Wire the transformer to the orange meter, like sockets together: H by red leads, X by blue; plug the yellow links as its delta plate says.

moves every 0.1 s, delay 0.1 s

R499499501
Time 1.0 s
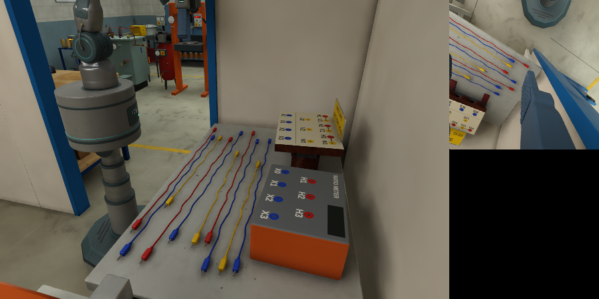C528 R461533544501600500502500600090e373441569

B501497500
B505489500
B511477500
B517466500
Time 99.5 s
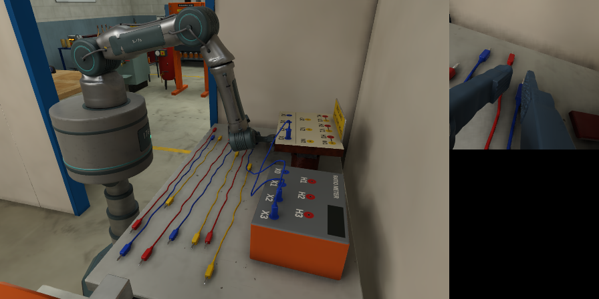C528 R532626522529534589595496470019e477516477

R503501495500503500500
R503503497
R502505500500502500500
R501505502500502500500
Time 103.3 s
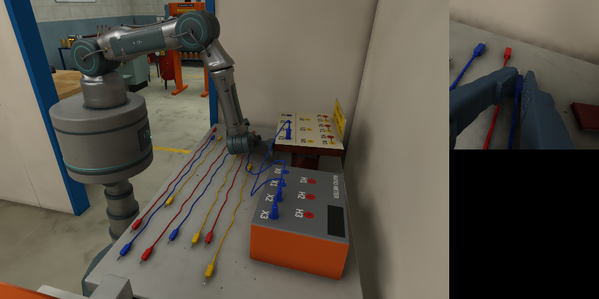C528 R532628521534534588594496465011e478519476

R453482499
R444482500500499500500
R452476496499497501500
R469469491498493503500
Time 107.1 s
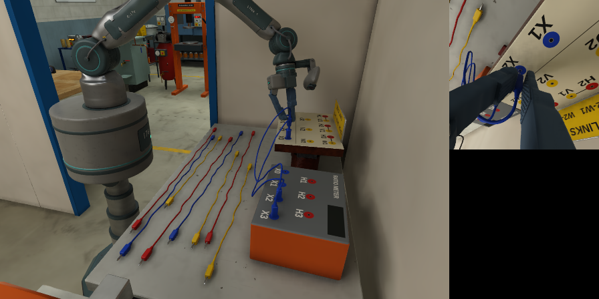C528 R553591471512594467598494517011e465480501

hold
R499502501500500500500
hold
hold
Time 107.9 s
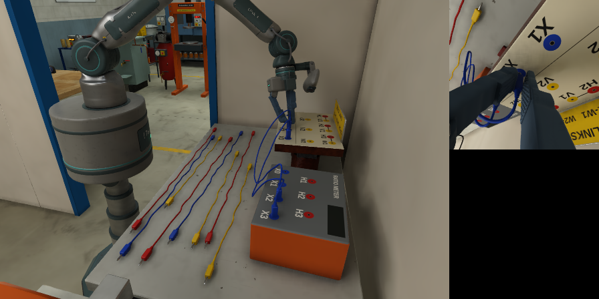C528 R553593471512593466598494517011e466481501

R499515500
R499512500
hold
hold
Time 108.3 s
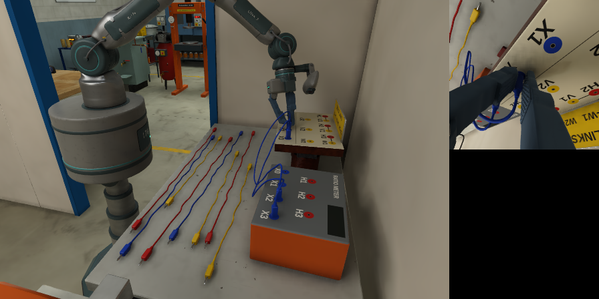C528 R553594471512593465598494517011e467482502

R499506500
R499500500
R499498499
R499496499
hold
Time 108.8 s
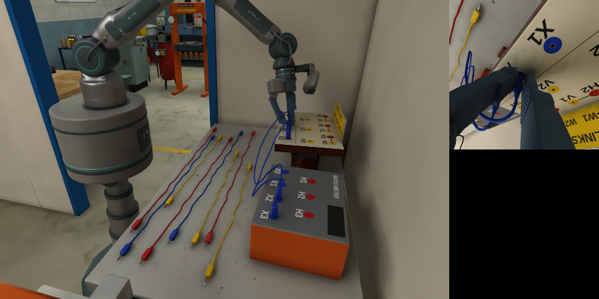C528 R553594471511593466598494517011e466482501

hold
R498498500
hold
hold
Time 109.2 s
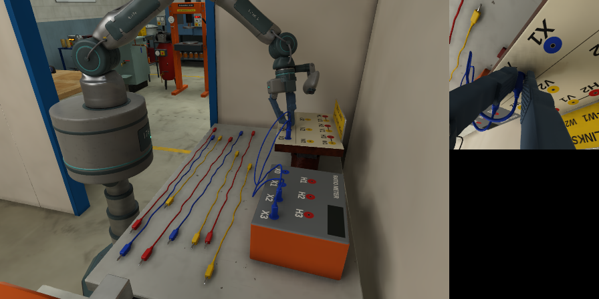C528 R553594471512594467598494517011e466481501

hold
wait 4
R499498500500500500510
R499497500500500500508
R499496500
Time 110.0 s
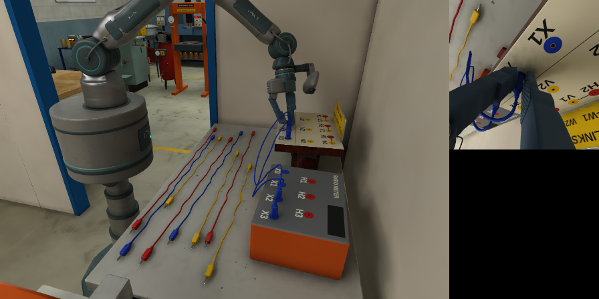C528 R553594471512594467598493517011e466481501

hold
R499498500
hold
R499497501
R499489502498499502500
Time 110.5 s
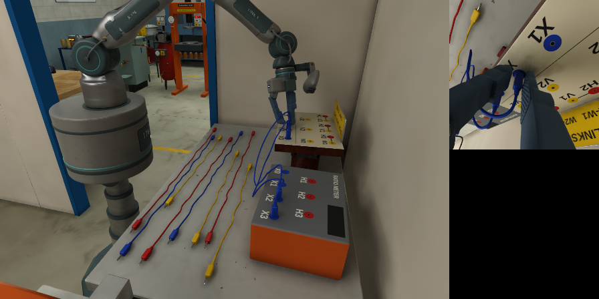C528 R553593471512594467598493517019e466481501

R498479504497496504500
R498467507495493507500
R497460509494491509500
R495462510493490511500
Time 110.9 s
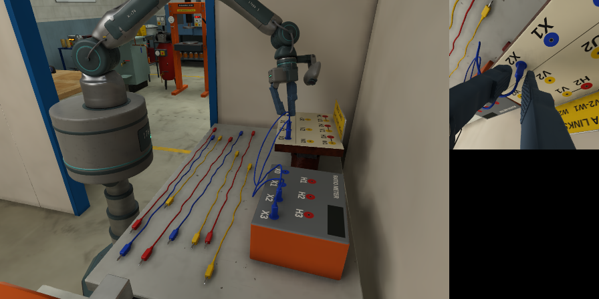C528 R553586472509593464597500522019e464479503

R489471505493489512500
R477486491493487514500
R464497476492485516500
R456502466492484518500
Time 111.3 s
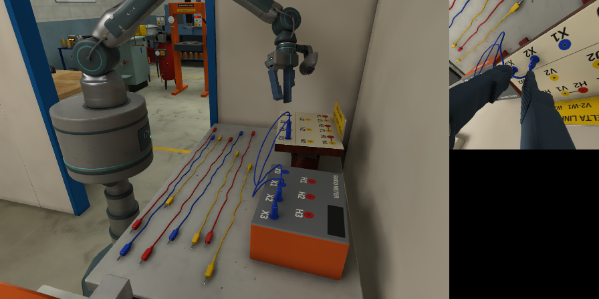C528 R547574473498589454589522539019e462476506

R454501464492483520500
R455499464492482522500
R457500464493482524500
R458500464494482524500
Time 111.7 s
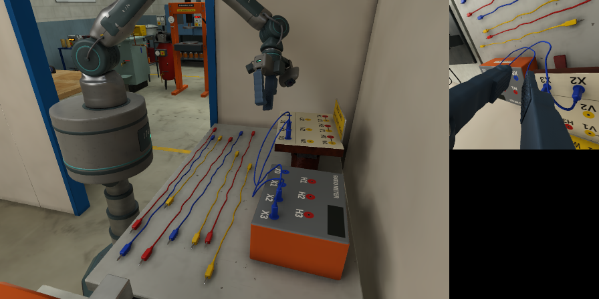C528 R528575458486581443567550555019e458471503

R459502464495482525500
R460503464495482525500
R462504464496482525500
R463505465497482525500
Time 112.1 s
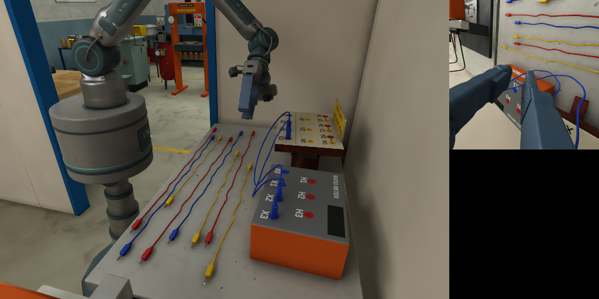C528 R514576445477572434534569563019e456470499

R464507465498482526500
R465509465498483526500
R466511465499483526500
R467514465499483526500
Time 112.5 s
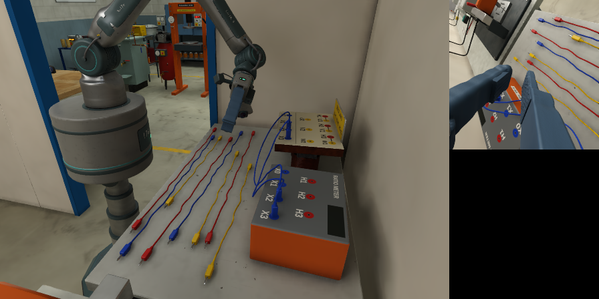C528 R497580428470558425484575564019e456471493

R468515465500484526500
R469518464501484526500
R470520464501484526500
R470523464501484525500
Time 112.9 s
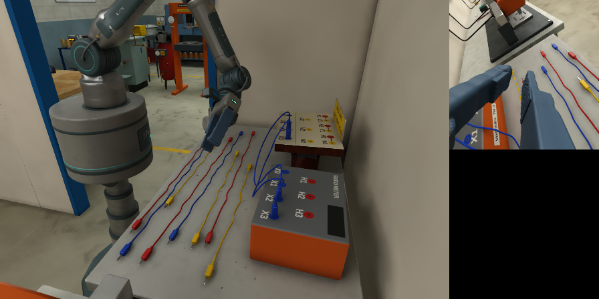C528 R485587413469548418444560557019e457475485

R471525465502485525500
R472528465502485525500
R473532465502485524500
R475537466502486522500
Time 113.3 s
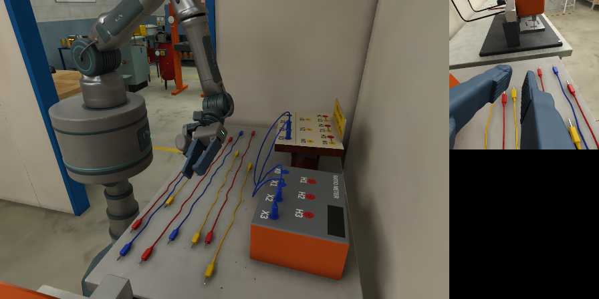C528 R473599398471539413415532542019e460484473

R477539469503487521500
R482539475502489518500
R487535483502491514500
R492528491501493509500
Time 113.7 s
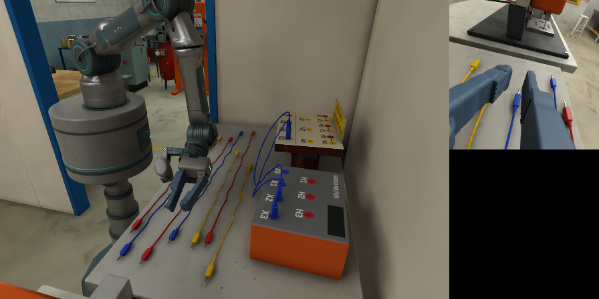C528 R464615385476535410404505527019e461499458

R496520496501495506500
R498513499
R499508500500499501500
hold
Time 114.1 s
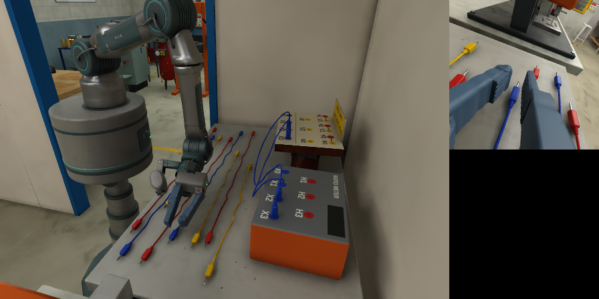C528 R463623383478535409402497522019e462508454

hold
R499498501500500500500
hold
R499499501500500500503
R498502502
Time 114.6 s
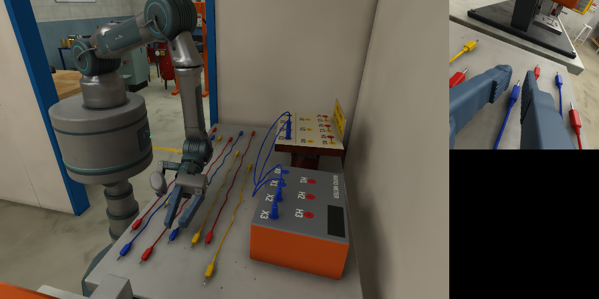C528 R463624383479534409402496521019e463509453

R497505503
R497507503
R498507502500501500500
R498507502
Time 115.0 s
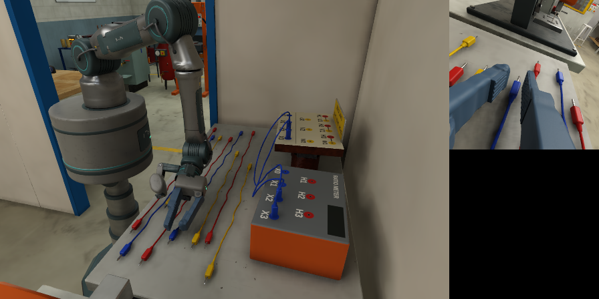C528 R462627384478534409402496522022e463511453

R499507502
R499505501
hold
R499500501
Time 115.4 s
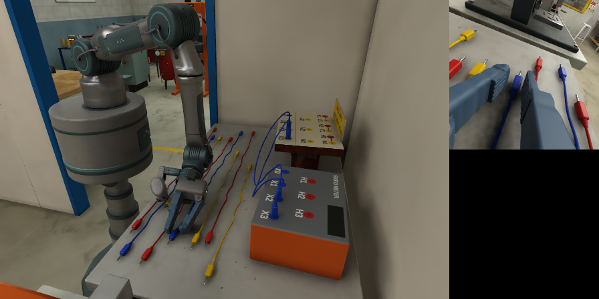C528 R462630384478534409403496522022e464514453

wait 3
R499500501
hold
R499500501
hold
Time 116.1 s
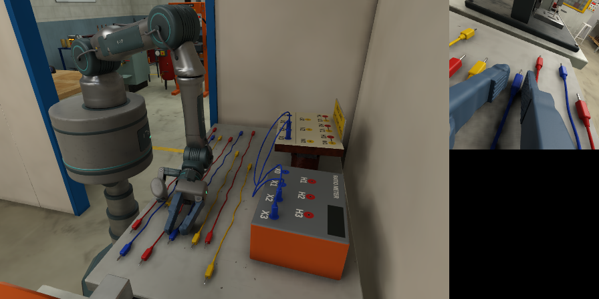C528 R462631384478535409403496522022e464515453

hold
R499500501
hold
hold
R499501501501500500478
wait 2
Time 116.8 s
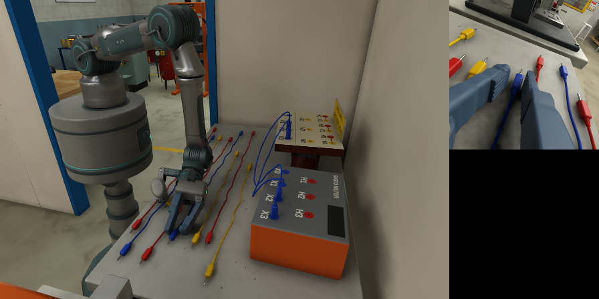C528 R462631384478535409403497522021e464515452

hold
hold
hold
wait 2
R499493501501503500500
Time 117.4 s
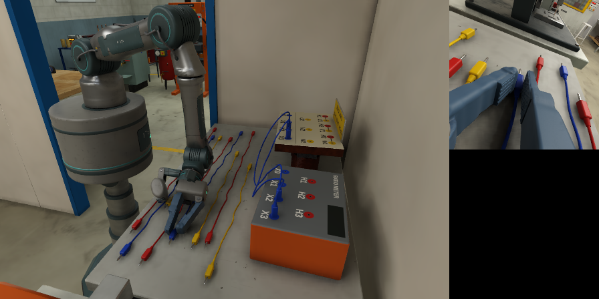C528 R462631384478535409403496522011e464515452

R500484502502507500500
R505474503502513499500
R509470504504517498500
R516469506506522497500
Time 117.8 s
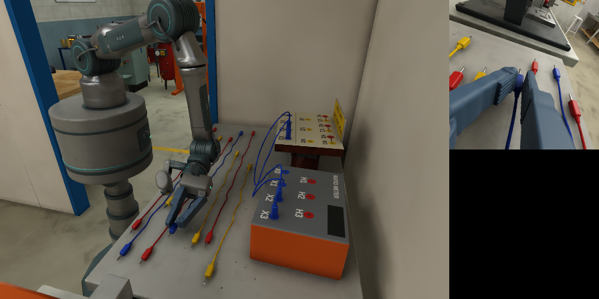C528 R463626385470537412405496531011e464510455

R521471508508525495500
R526474510510526492500
R527477511511526490500
R528479512513525487500
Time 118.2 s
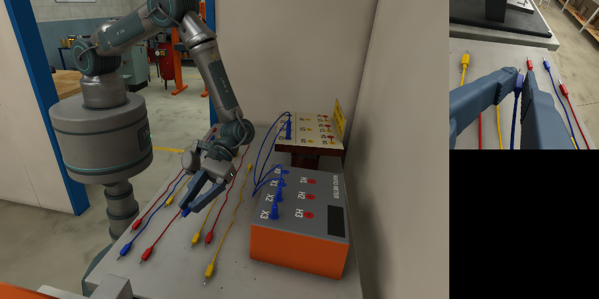C528 R473613388444551435423497564011e464502459

R529480512514525484500
R530480512514524481500
R530481512513523479500
R531481513513521477500
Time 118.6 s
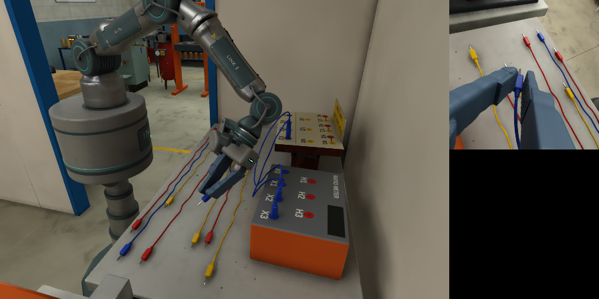C528 R486605392442575467448498586011e461500458

R531482513512520475500
R532481512511519473500
R533481512510518472500
R535480511509517471500
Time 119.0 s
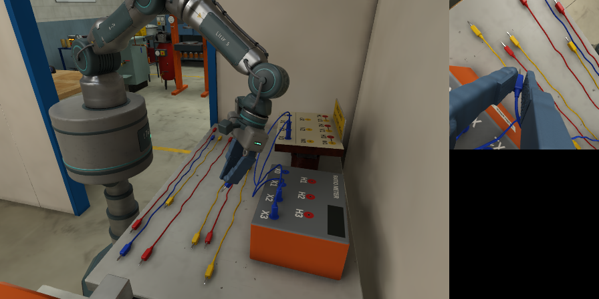C528 R500598397468594493472497596011e456494454

R537481511507517470500
R541484512506516470500
R542489512505515470500
R538498510503513474500
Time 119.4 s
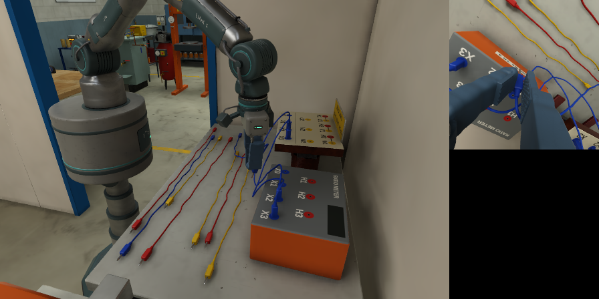C528 R517591401509599505492495600011e448485454

R530505507501510479500
R520511504501507486500
R511512502501505490500
R505511502500504494500
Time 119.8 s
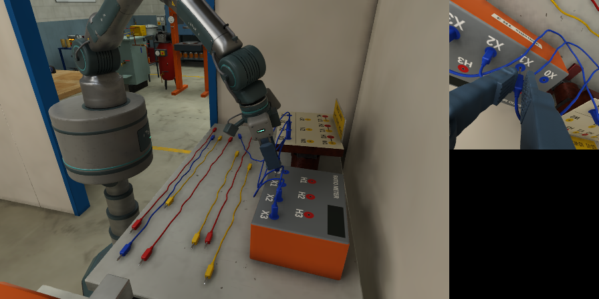C528 R529592403533594505503494600011e446482455

R502507502500503496500
R500503502
hold
hold
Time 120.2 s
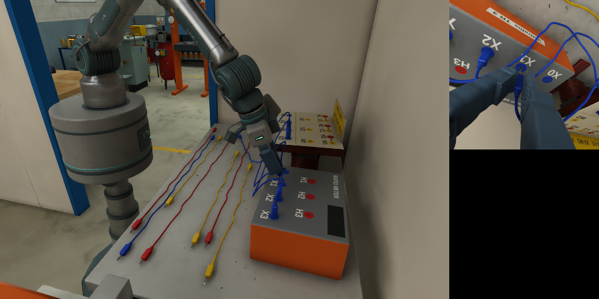C528 R531596403540592504506493600011e446483454

hold
hold
hold
R499498502
R499498503
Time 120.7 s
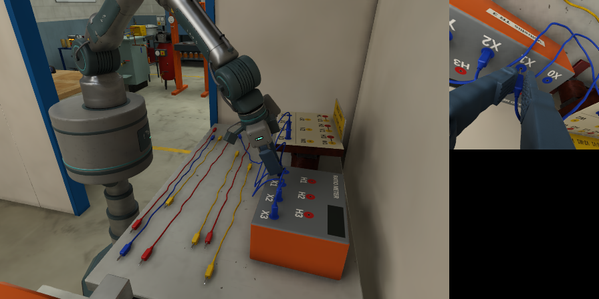C528 R531596403540592504506493600011e446483454

hold
hold
hold
R502503501
R505507502
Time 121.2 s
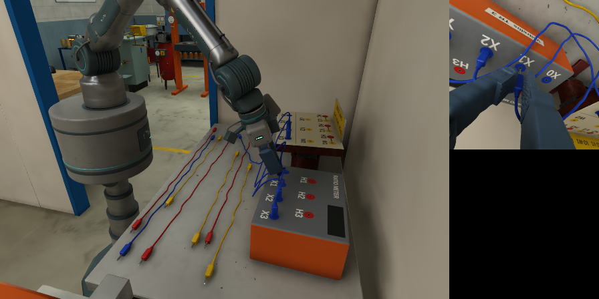C528 R531596404540592504506493600011e446483454

R506508502
R505504501
R502503501
R499503502
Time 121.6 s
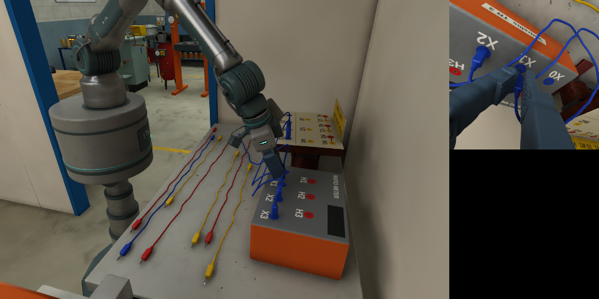C528 R533599404539592504506493600011e448486453

R498505502
R498506501
hold
hold
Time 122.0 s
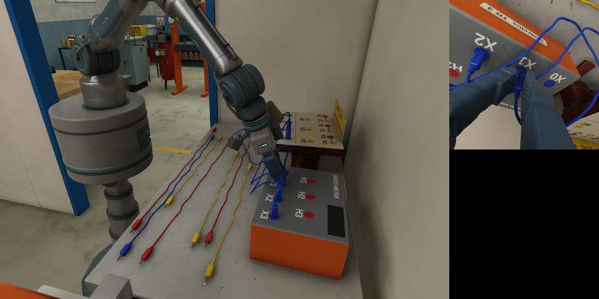C528 R533601404540592503506494600011e449487453

hold
hold
R499505502
R499510502
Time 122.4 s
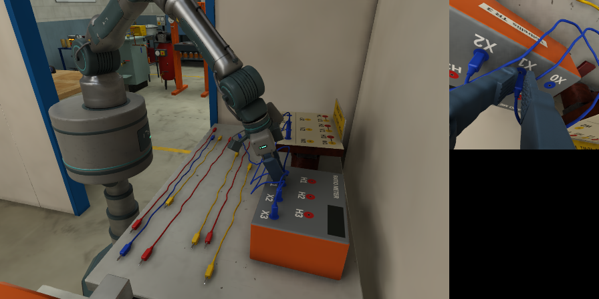C528 R534602404540592504506493600011e449487453

R499513502
R499516501
R499515501
R499514501
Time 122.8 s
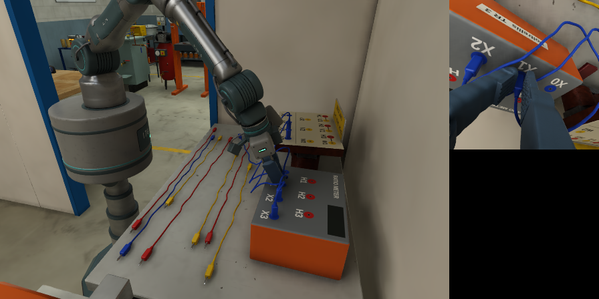C528 R534604404541591503506494600011e450489452

hold
R499513502
R499507502
R499502502
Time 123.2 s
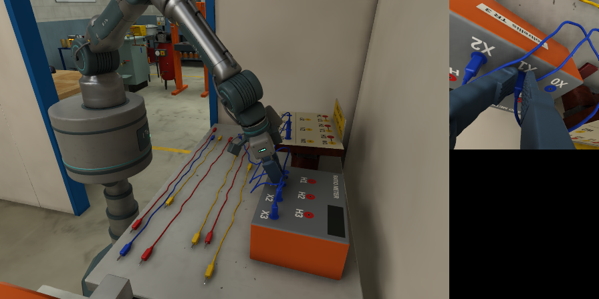C528 R534604404541591503506494600011e450489452

R499499501
R499498501
R499497501
hold
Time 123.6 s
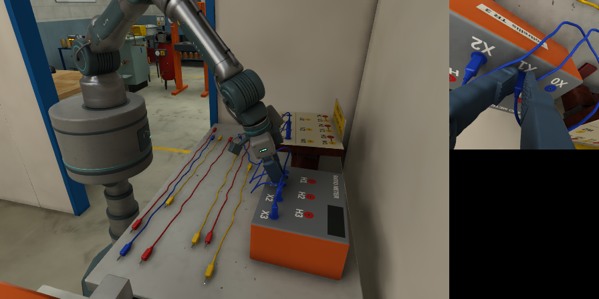C528 R534604404540592504506493600011e450488452

hold
R499497501500500500510
R499497502500500500509
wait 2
R498499501
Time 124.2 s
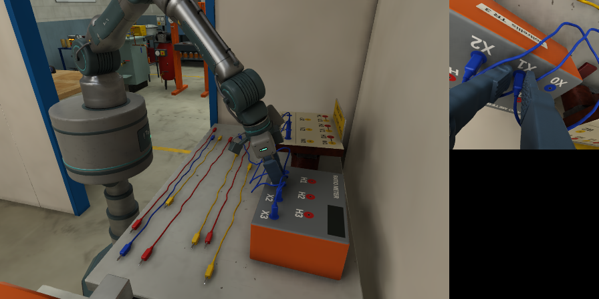C528 R534603404540592503506494600020e450488453

hold
hold
hold
R498495503501500500500
R496489504502501500500
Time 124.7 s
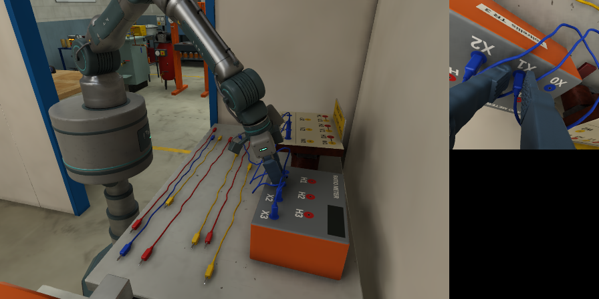C528 R534603404540592504506493600020e450488453

R491484509504502501500
R486482517507503502500
R481486530511505503500
R475494544515508504500
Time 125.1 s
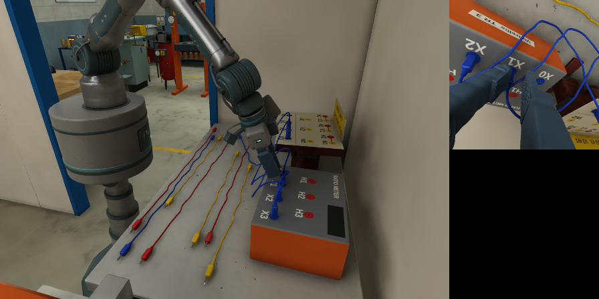C528 R530598409538592509510486599020e447484454

R472503554518510505500
R472509558520510507500
R474512558522511508500
R476514558523512510500
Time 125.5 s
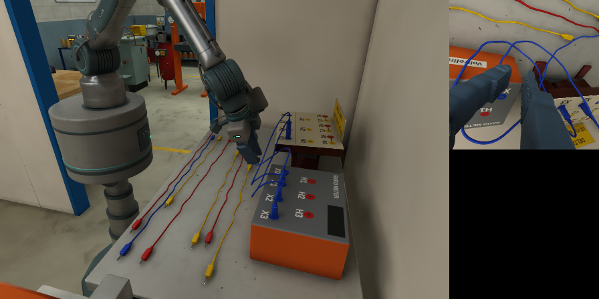C528 R519600431534590528525463589020e444477458

R477514557523512511500
R478514558522512512500
R480513558522512513500
R481511558522512514500
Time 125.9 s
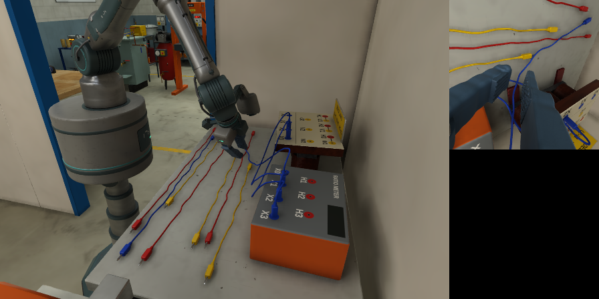C528 R511606454528582550547443568020e446478459

R484509558522512514500
R487507559521513515500
R490506560521512516500
R494504560520512517500
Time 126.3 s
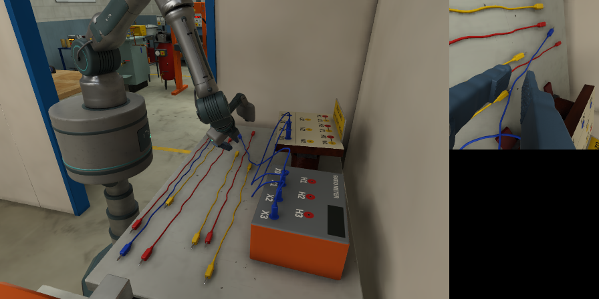C528 R506610478523569568569439539020e451482461

R499504560519512517500
R503503561518511517500
R507504561517511517500
R510505561517510517500
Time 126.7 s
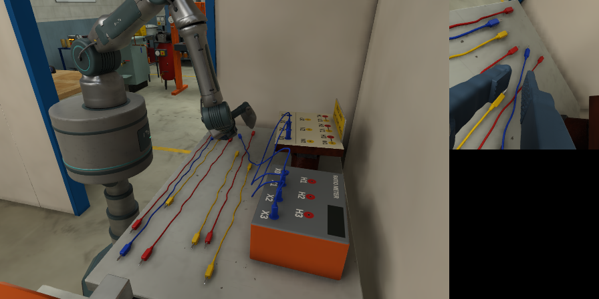C528 R507612503521554582586451511020e460489466

R513507560516510517500
R516510559514509516500
R516513553512508514500
R514516544509507511500
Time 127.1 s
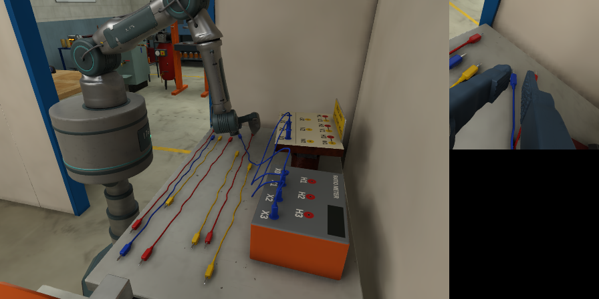C528 R513616527521540589596473490020e470498477

R510515531506505507500
R506514519504503504500
R503511509502502502500
R502508504501501501500
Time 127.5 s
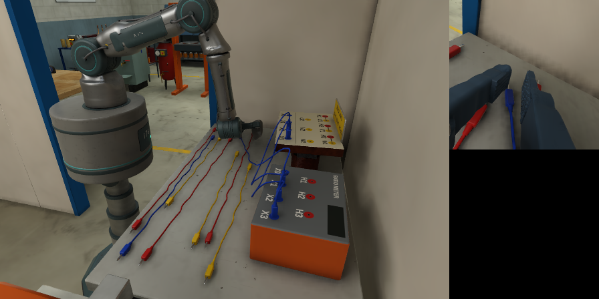C528 R517622538522534591597484482020e477508485

R501504502501501501500
hold
R499499500
hold
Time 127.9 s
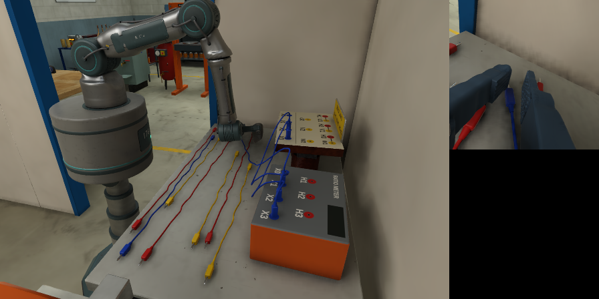C528 R518624539523534591597486481020e478511486

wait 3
R499499500
hold
hold
R499499500
hold
R499499500500499500500
R498501499500495500500
R498504498500491499500
